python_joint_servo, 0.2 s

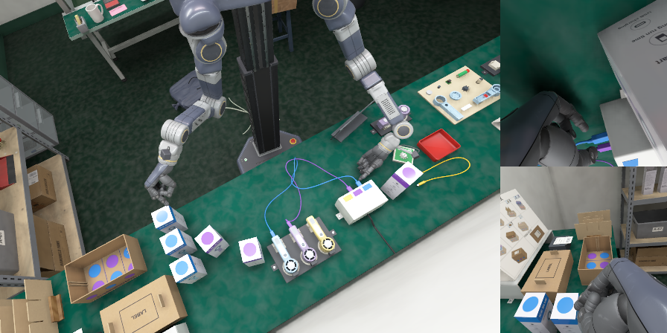R joints 89 12 -48 113 -1 -67 72, 419 -524 306, 71 -3 -71, -6 -100 -1, 0, tips 21 44 80, 17 46 124, 7 44 74, -10 40 66, -22 39 60. L joints 49 32 -53 39 80 -70 83, 517 211 50, 42 -90 -10, 18 -2 98, 11, tips 16 -28 124, 16 -67 126, 6 -41 80, -10 -40 64, -22 -39 57. Torso joints 746. Base. Camera 804 -266 1111, -44 5 -90, 35 93 -12
right.servo_j([1.562, 0.217, -0.845, 1.981, -0.023, -1.174, 1.260])
right.gripper.move(0.000)
right.move_thumb(0.021, 0.044, 0.080)
right.move_index(0.017, 0.046, 0.124)
right.move_middle(0.007, 0.044, 0.074)
right.move_ring(-0.010, 0.040, 0.066)
right.move_little(-0.022, 0.039, 0.060)
left.servo_j([0.848, 0.554, -0.918, 0.689, 1.402, -1.218, 1.455])
left.gripper.move(0.011)
left.move_thumb(0.016, -0.028, 0.124)
left.move_index(0.016, -0.067, 0.126)
left.move_middle(0.006, -0.041, 0.080)
left.move_ring(-0.010, -0.040, 0.064)
left.move_little(-0.022, -0.039, 0.057)
torso.move(0.746)
base.move(0.000, 0.000, 0.000)

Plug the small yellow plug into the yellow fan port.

right.move_index(0.017, 0.048, 0.125)
right.move_ring(-0.010, 0.040, 0.067)
right.move_little(-0.023, 0.039, 0.060)
left.servo_j([0.932, 0.532, -0.937, 0.790, 1.350, -1.272, 1.504])
left.move_index(0.015, -0.066, 0.126)
left.move_middle(0.006, -0.043, 0.076)
left.move_ring(-0.010, -0.040, 0.065)
left.move_little(-0.021, -0.039, 0.059)
